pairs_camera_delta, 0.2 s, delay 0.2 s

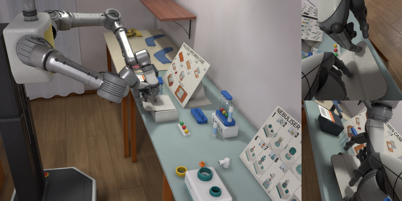R -40 5 1764, 15 88 45, 58 -45 68, 13, tips 15 30 134, 16 71 135, 7 47 80, -11 43 71. L 8 -30 1864, 10 76 64, -43 -54 72, 50, tips 11 -6 134, 17 -96 135, 7 -47 80, -11 -44 71. Base. Camera 965, 0 -88 -48

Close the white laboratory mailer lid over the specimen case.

R: position x=-1 y=+14 z=+17 rotation rx=-5.5 ry=-2.8 rz=+0.4 grip=+1 thumb thumb_x=+0 thumb_y=+0 thumb_z=+0 index index_x=+0 index_y=+0 index_z=+0 middle middle_x=+0 middle_y=+0 middle_z=+0 ring ring_x=+0 ring_y=+0 ring_z=+0 | L: position x=+4 y=-7 z=-4 rotation rx=+0.3 ry=-1.1 rz=-0.1 thumb thumb_x=+0 thumb_y=+0 thumb_z=+0 index index_x=+0 index_y=+0 index_z=+0 middle middle_x=+0 middle_y=+0 middle_z=-1 ring ring_x=+0 ring_y=+0 ring_z=+0 | base forward=+0 left=+0 turn_left=+0.0
